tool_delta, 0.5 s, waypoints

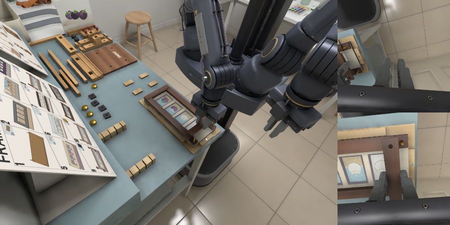R 164 560 424, 0 100 0, 67 0 -75, 23. L 316 419 303, -1 100 -1, 37 0 -93, 13. Base. Camera 634, 5 77 64, 100 -7 0

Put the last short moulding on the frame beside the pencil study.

R499516508500500500490 L500500500 B500500500
